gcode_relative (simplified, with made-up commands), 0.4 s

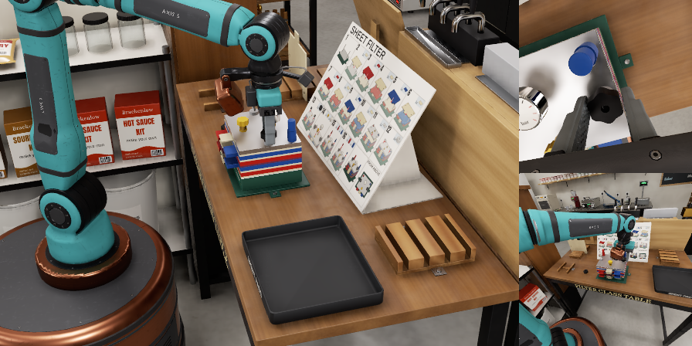R 464 -400 134, 0 0 -100, -28 -96 0, 35. Camera -73 -1692 897, 31 79 -52, 92 -39 -4

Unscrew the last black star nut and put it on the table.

G91 G1 X-0.1 Y-0.2 Z0.9 A-0.1 B0.0 C-3.9 S0.5
